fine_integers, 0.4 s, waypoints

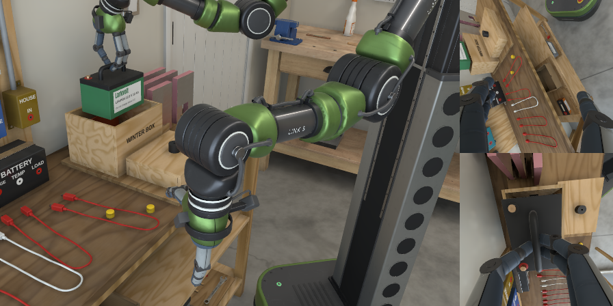R 717 -211 289, -2 1 -100, -77 64 2, 5, tips 0 -11 144, 12 10 146, -12 10 146. L 607 412 191, 10 -64 -77, -12 76 -64, 126, tips 0 75 145, 12 -74 147, -12 -74 147. Base. Camera 705 964 642, -25 -85 -47, -97 24 7
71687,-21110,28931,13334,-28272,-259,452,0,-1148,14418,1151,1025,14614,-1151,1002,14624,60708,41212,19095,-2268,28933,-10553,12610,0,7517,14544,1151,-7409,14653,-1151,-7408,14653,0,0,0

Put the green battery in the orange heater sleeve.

71619,-21018,24832,13320,-28263,-265,0,0,1512,12863,1152,-1365,13316,-1152,-1388,13326,60654,41235,19109,-2263,28926,-10545,12610,0,7519,14542,1152,-7410,14652,-1151,-7410,14652,14,12,1
